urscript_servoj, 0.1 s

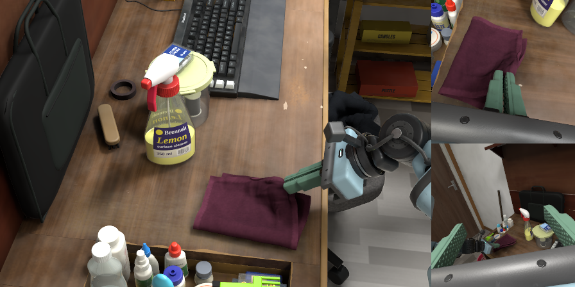R joints 67 38 -22 131 -82 53 -12, 409 -58 506, 16 98 -7, 99 -16 -2, 110. L joints -12 25 -4 132 -26 -62 -119, 330 381 64, 66 40 -64, 51 -86 -2, 4. Torso joints 427. Camera -31 969 852, 47 -52 -71, -74 -67 0
servoj([1.1679, 0.6550, -0.3781, 2.2861, -1.4397, 0.9246, -0.2026]) # right
rq_move(0) # right
servoj([-0.2167, 0.4360, -0.0749, 2.2954, -0.4511, -1.0738, -2.0818]) # left
rq_move(246) # left
set_torso([0.427])

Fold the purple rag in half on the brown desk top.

servoj([1.1678, 0.6552, -0.3774, 2.2854, -1.4386, 0.9249, -0.2037]) # right
servoj([-0.1949, 0.4177, -0.0884, 2.2808, -0.4671, -1.0853, -2.0818]) # left
rq_move(243) # left
